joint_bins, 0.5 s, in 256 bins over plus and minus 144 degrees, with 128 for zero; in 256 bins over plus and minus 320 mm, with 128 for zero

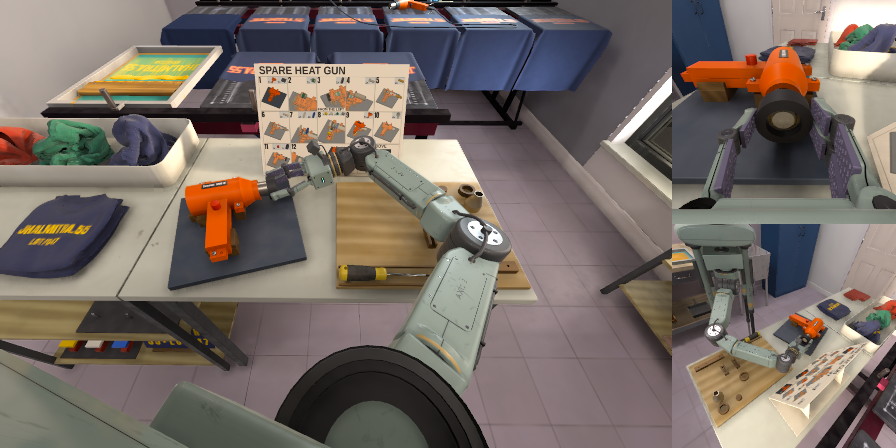R joints 24 76 -89 77 -27 72 -88, 665 352 66, -56 80 -22, 82 58 0, 60. Torso joints 607. Base. Head 20 50. Camera 228 26 532, 60 22 -77, 34 -94 0

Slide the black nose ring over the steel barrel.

128 128 128 129 128 127 128 112 128 128 128 128 128 128
